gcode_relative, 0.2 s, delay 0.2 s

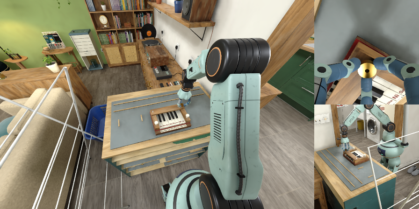R 507 -120 91, 0 0 -100, -100 -5 0, 23, tips 0 -19 146, 17 10 146, -17 10 146. Base. Head -14 49. Camera 44 191 687, 64 -16 -75, -25 -97 0

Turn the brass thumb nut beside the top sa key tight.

G91 G1 X-0.2 Y1.1 Z0.1 A0.0 B0.0 C19.8 S30.9
